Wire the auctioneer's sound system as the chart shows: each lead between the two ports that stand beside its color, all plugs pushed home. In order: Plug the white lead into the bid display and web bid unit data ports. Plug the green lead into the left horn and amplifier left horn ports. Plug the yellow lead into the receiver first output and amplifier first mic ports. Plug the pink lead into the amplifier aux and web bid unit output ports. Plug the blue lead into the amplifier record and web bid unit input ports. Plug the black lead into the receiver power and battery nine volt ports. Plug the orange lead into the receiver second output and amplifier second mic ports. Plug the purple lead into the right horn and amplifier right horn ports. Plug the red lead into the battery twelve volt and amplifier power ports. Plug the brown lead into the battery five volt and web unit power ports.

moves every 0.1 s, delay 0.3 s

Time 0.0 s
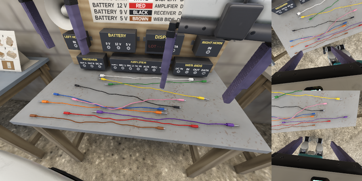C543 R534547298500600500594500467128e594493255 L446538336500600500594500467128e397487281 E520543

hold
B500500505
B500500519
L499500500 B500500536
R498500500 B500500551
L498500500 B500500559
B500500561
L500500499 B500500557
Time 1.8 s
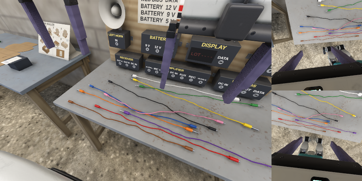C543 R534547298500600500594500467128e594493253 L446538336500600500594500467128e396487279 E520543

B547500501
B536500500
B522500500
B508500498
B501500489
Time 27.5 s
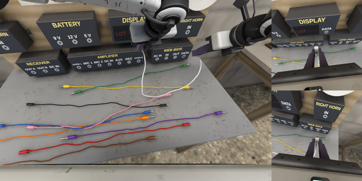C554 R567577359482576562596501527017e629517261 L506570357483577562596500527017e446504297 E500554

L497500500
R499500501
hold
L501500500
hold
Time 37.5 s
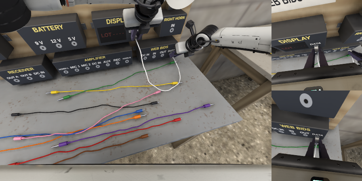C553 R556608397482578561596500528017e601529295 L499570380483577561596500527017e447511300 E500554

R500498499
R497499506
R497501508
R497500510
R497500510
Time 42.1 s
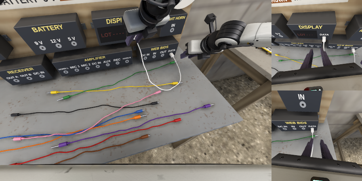C554 R567593374497576565600500504032e618518278 L495565359468577556587500549033e446503297 E500554

R523487461500518500500 L477510489499481500500
R523488461499518500500 L476510496499482501500e503501500
R523488460499519500500 L475510500499482501500e504498499
R523488460499519499500 L476509502500482500500e501503501
R521489462499517499500 L476509502500482500500e498508503
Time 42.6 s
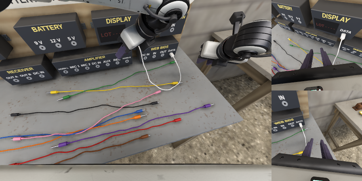C554 R580585353518576563596501471032e626516267 L484571347451577541564500577033e447504297 E500554

R519490466499515500500 L479509502500484500500
R515493475499512500500 L485506501500489500500
R509496484498508499500 L491503501500493500500
R504498493499504499500 L495502500
R501500498
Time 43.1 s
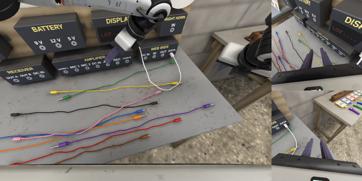C554 R591579332537576554582501443032e630516258 L471576347440577522535501594033e448507298 E500554

hold
hold
hold
hold
R500499500
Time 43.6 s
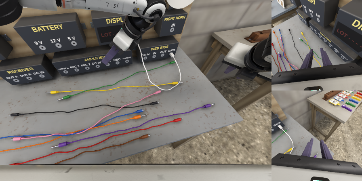C554 R594577328541576550577500437032e631516257 L468577348438577518529501596033e447508299 E500554

hold
R500499500
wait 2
B500500501
B500500508
B500500522
B500500538
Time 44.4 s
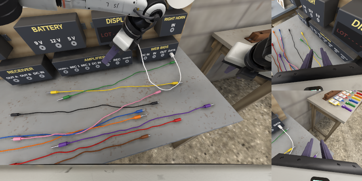C554 R594577328541576550577500437032e631516257 L468577348438577518529501596033e447508299 E500554

R498500501 L498501500 B500500551
B500500561
L499500500 B500500567
B500500568
B500500566
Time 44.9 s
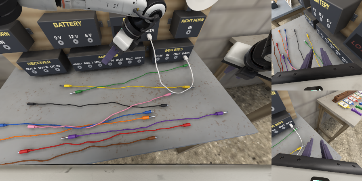C554 R594577328541576550577500437032e631516254 L468577347438577518529501596033e449508300 E500554

B500500560
B500500551
B500500539
B500500524
R501500499 L501500500
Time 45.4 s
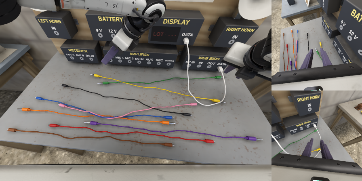C554 R594577328541576550577500437032e631515255 L468577347439577518529501596033e448508300 E500554

R502500499 L502500500
hold
hold
hold
L500506502
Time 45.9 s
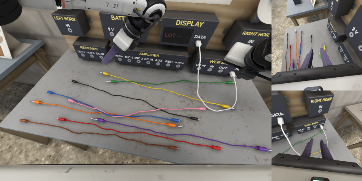C554 R594577328541576550577500437032e630516257 L469577348438577518529501596033e447508299 E500554

L501513504
R499500500 L501523507
R499500499 L502531510
R499500499 L502536509
R499500499 L502536508
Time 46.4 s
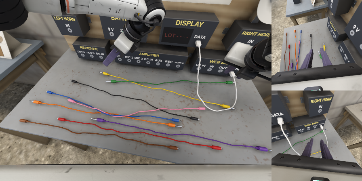C554 R594577328541576550577500437032e631516257 L469581349438577518529501596033e448510299 E500554

L501531505
R499500500500501500500 L500525502
L500516500
L500509500
L500504500
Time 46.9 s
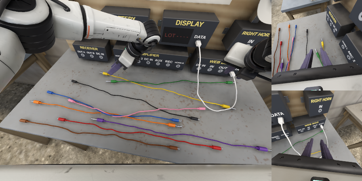C554 R593577328541576550577500436032e631516257 L469600353438577518529501596033e452521302 E500554

L500502500
hold
L500501500
hold
hold
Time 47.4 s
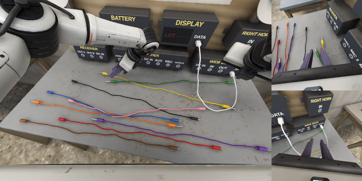C554 R593577328542576550577500436032e630515258 L469603353438577518529501596033e453524302 E500554

hold
L500507500
L500516500
L501522499
L501523499
L500520500
L500516500
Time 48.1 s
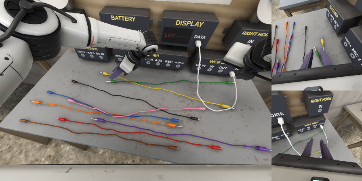C554 R593577328542576550577500436032e630515258 L469607353438577518529501596033e453527302 E500554

L500513500
L500510500
L500505500
hold
L500501500
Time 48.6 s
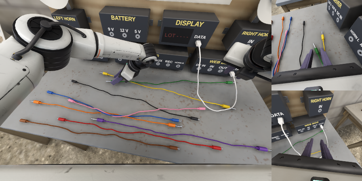C554 R593577328542576550577500436032e630515258 L469617352438577518529501596033e455533302 E500554

L500501500500500500467
hold
hold
hold
hold
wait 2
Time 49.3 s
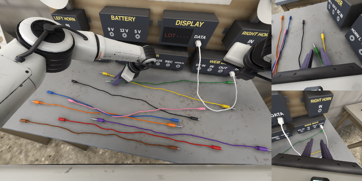C554 R593577328542576550577500436032e630515258 L469619353438576518529500596031e455534302 E500554

hold
L498496499
L495491498
L490482497
L486476494
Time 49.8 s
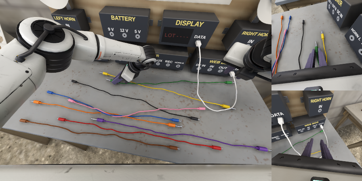C554 R593577328542576550577500436032e630515258 L470619352438577518529500596013e455534302 E500554

L478476491
L471479488500500500500
R500500500 L465482487
L461483485
L459484484
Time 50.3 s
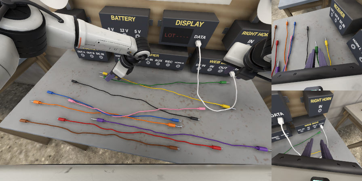C554 R593577328542576550577500436032e630515258 L461608349439577519529500596013e446525303 E500554

L459484484
L460484484e464481486
L460484485
L460484485
L460485484
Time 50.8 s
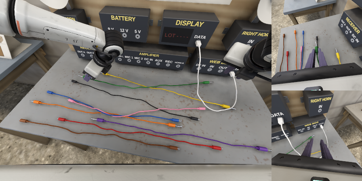C554 R593577328542576550577500436032e630515257 L440599340439577519530499596013e423513298 E500554

L460485484
L460484484
L461484484
L464486486
L473490489
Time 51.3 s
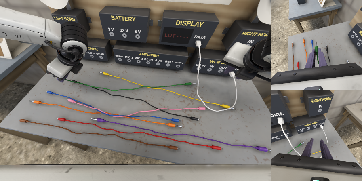C554 R593577328542576550577500436032e630515258 L417590331439577519530500596013e402506287 E500554

L483493494
L492496497
hold
L500500500
hold
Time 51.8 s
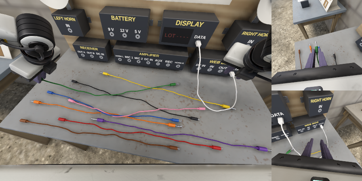C554 R593577328542576550577500436032e630515258 L403584325439577519529500596013e387504273 E500554

hold
hold
R495502498500502500500
R488504497500504500500
R479506495500508500500
R470509493499512500500 L501500500
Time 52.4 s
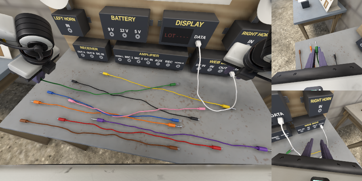C554 R593577328542576550577500436032e630515258 L402584325439577519529500596013e387504273 E500554

R462510494499514500500
R457509497500514501500 L501500501
R455507501500513501500e446492543 L501500500
R454506504500513500500e441488536 L502500500
R454505507500512500500e441489529
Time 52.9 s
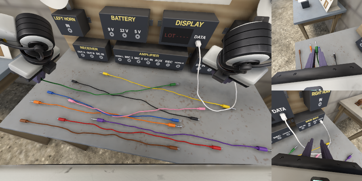C554 R580581325550576542564500424032e616509277 L403584325439577519529500596013e387504273 E500554

R457505511500512501500e448498523 L501500500
R467508518500512501500
R479512525500511501500 L501500500
R491515532500511501500 L501500501
R500517536501511501500 L502500501
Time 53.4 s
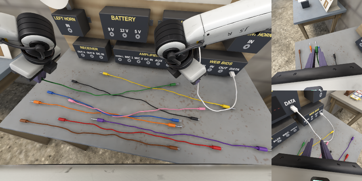C554 R555584327559576528543500410032e584505295 L404584325439577519529500596013e388504273 E500554

R503520533501509500500
R504522525501506500500
R503522515
R502520507501500500500
R501515502
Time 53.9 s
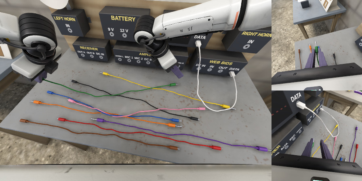C554 R549593343563577514522499402032e569515302 L404584326439577519529500596013e388504274 E500554

R501509501
R501504501
R501502500
hold
R500501500
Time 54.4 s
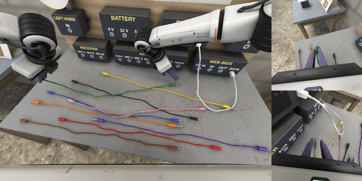C554 R550602348563576513520500402032e567522304 L404584326439577519529500596013e388504274 E500554

hold
hold
hold
R499507499500500500494
R498516498
R497522498500499500500
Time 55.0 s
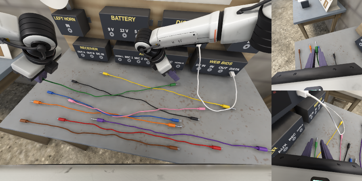C554 R550603348563576513520500402032e567522304 L404584326439577519529500596013e388504274 E500554

R497523499
R499520499500499500500
R500516500
R500513500
R499510500
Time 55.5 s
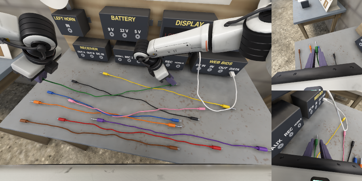C554 R549613347563576513521500402026e565527304 L404584326439577519529500596013e388504274 E500554

R499506500
hold
hold
R500499500500500500474
hold
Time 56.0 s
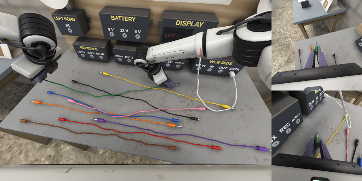C554 R549618347563576514521500402026e564531305 L404584326439577519529500596013e388504274 E500554

hold
hold
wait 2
R499495500
R497488500
R493478499500499501500 L500499501500501500500
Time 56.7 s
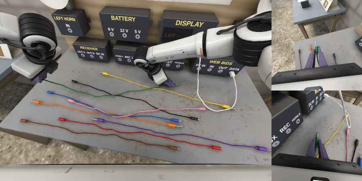C554 R549618347563576514521500402014e564531305 L404584326439577519529500596013e388504274 E500554

R489471498500497501500 L500498503500503501500
R483471499501495501500 L501497508499507502500
R477474500502492502500 L501495513498511503500
R472478500503488503500 L501493517498514504500
R469481500504486504500 L502492519497516504500e497504499
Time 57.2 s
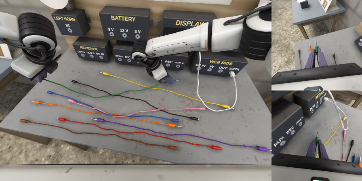C554 R546609346562577515523501403014e564525304 L404584326439576520531500595013e388504274 E500554

R468482501504486504500 L502492520497517505500e493509498
R467482501503486504500 L502493521498518505500e494507497
R467483500503486504500 L502492521498518505500e493508497
R467483501504486504500 L503491520497518505500e492508496
R468483501504486504500 L502493520497517505500
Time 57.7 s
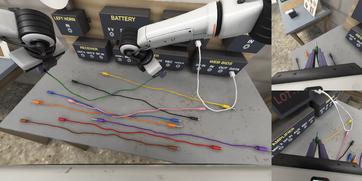C554 R530597346552579533544509411014e562516303 L405580335440573532555508583013e387505274 E500554

R467485501504485504500 L502493520498517505500
R468492505504485504500 L503492520498518504500e493506494
R468499508504486504500 L503492520497518504500e491510494
R469507511504486504500 L503492520497518505500
R469513514504485504500 L504492520497518505500
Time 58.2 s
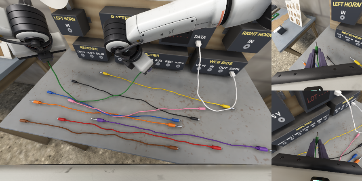C554 R512588347534579551566518427014e559510301 L406576347447570548578519559013e384507271 E500554

R470515515504485504500 L504492520498517505500
R469515515504486505500 L503493520498517505500
R469515515504486505500 L503493519497518505500
R469516514504485504500 L504492519497518504500
R470515514504485504500 L504492519498517504500
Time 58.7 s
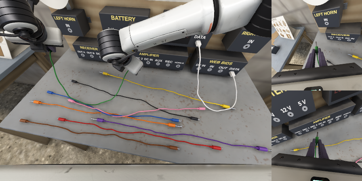C554 R494592353513577563581528449014e556514302 L408571358459569560591529529013e381510268 E500554

R471515514504486504500 L504493519498517505500
R476515516503488504500 L504497520498514504500
R483515518502491503500 L504501521498511503500
R492514520501494502500 L504506521499507502500
R498512519501497501500 L504509520e511499514
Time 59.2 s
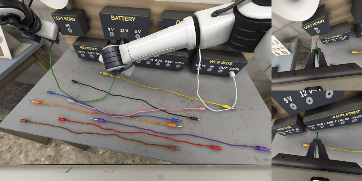C554 R477600361489572568589538475014e553522303 L410567369475569567592538496013e379510266 E500554

R501508514 L503507514
R502504508 L502505508
R501502504 L501502504
hold
L500500501
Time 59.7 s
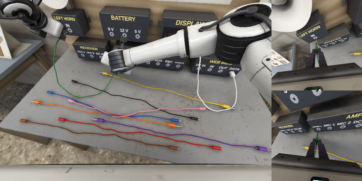C554 R473607370480570568590541485014e552529304 L412570379480570568590541485013e383510272 E500554

R500500500
hold
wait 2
R501500502 L500500503
R502500504 L500499506
R502500506 L501499508
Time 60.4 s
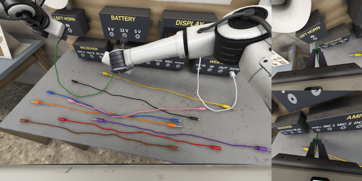C554 R473608371480570568590541485014e552530304 L412571381480570569590540485013e384511273 E500554

R501500507 L502500508
R501500507 L502500508
R502500508 L501500508
R502499507 L501499507
R501500506 L502500506500501500500
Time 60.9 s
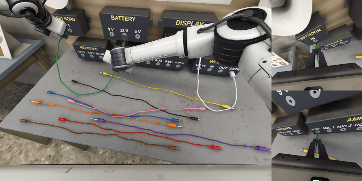C554 R474608374480570568590541485014e552530304 L412571384480570569590540485013e386511275 E500554

hold
R500500502 L501500501
hold
hold
R501500506501500500500 L502500504
R502500510 L502500508
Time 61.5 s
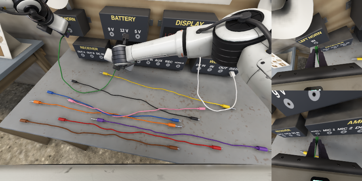C554 R474608377480570568590541485014e551531304 L412571387480570569590541485013e388511278 E500554

R503499514 L503500512501501500500
R504499518502501500500 L503501515
R504500520503501500500 L503501516
R505500522 L504500518502502500500
R506501526504502499500 L504501520
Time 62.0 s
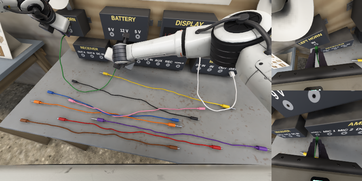C553 R474608379480571568590541485014e551531305 L413571390480570569590541485013e390511280 E500554

R507500529 L504501519503502499500
R506500526 L503500516
R505500521 L504500516
R504500515
R504500514
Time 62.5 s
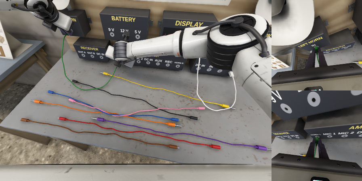C553 R475608384480571568590540485014e550533306 L413571394480571568590541485013e393512284 E500554

R504500515
R504500518
R505500521
R504500521 L503501516
hold
hold
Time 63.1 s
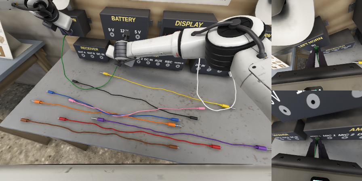C553 R475608385480571568590540484014e549534306 L413571394480571567590541485013e393512284 E500554

R503500516 L503500512503502500500
R502500511503501500500e499496499 L502500508
R502500506 L501500504502501500500
R501500502502500501516 L501500501501501499516
R501500501501500501500 L501500501
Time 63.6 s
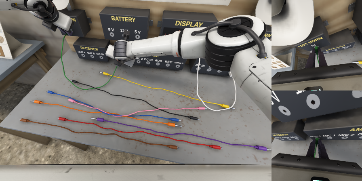C553 R475608384480571568590540484014e549533305 L413571394479571568590541485013e393512283 E500554

L501500501500501500500
hold
hold
hold
R499499498 L499500499
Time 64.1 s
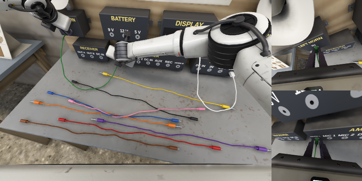C554 R475608383480570568590541485030e550532304 L414571393480570568590541484021e392512281 E500554

R500496495 L500497495
R502492491 L501492490
R503484483 L502486482501499500503
R504476476500501499500 L503483476501498499500
R505468474499502498500 L501482474500495498500
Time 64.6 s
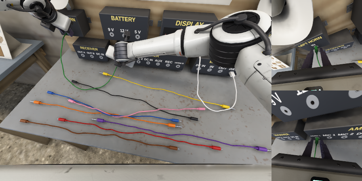C554 R475607382480570569590541485030e550531304 L414570391480570568590541484029e391511281 E500554

R504462475498503498500 L500484476501492498500
R504456477498504497500 L499488479501490498500e498490491
R504453479498505496500 L498491480501488497500
R504452480498505496500 L497491481502487496500
R503452480498505496500 L497491481502487496500
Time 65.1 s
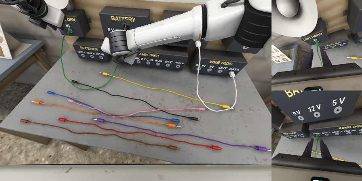C554 R478591369484571569590539481030e556519303 L415561378476569568592539493032e386507274 E500554

R505454480498505496500 L498491481502488496500
R508457480498505496500 L500492482501488497500
R517466483498504496500e506476488 L504494485501488497500
R528476486498504497500 L511496488502488497500
R540487488498505497500 L519498491502489497500
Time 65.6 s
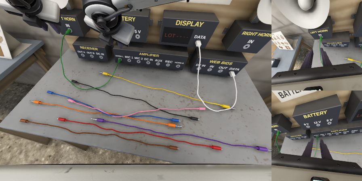C554 R480564358495574567591532472030e556502298 L413556368465569564593532517032e385503271 E500554

R548496490498505497500 L524500493501489497500
R552500491499504497500 L526501494501489497500
R554500491499504497500 L527500494502489497500
R553500490498504496500 L526500494502489497500
R553501490498505496500e536497485 L526501494501490497500e528492514
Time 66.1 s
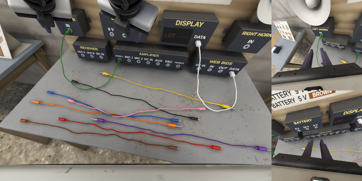C554 R500555351505576565590525464030e568493292 L422554362456569557589525538032e393499276 E500554

R553501491498505497500 L526500494501490496500
R553500490498504497500 L526499494502489497500
R553501490498504496500 L527501494502489497500
R553501490498505496500 L526502494502489497500
R552503490498505496500e533507478 L524505496502489497500
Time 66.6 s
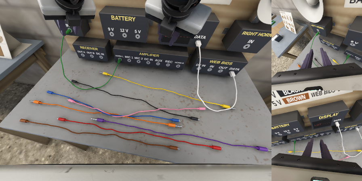C554 R530555346514577563588519457030e590492285 L437554359449570549580518557032e408495284 E500554

R550507489498505496500e532508477 L521511498502489496500
R548513488498505496500e528512480 L516523503502488496500
R546519487498506496500e526516482 L511534509502487496500
R545524486498506496500e524518483 L507543512502487496500
R543526485498506495500e522519484 L506546513502486496500
